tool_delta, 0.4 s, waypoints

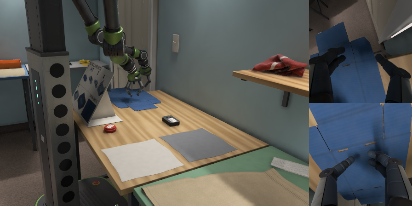R -118 484 1638, 0 100 1, -95 0 -30, 30, tips 0 -23 145, 12 24 146, -12 24 146. L -95 480 1893, -32 90 30, 95 31 9, 72, tips 0 45 146, 12 -44 147, -12 -44 147. Base. Camera 537, 1 32 95, 100 -3 0

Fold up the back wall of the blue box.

R497501509500501499492t500505499i500495499m500495499 L495503513502496494501t500500500i500500500m500500500 B500500500
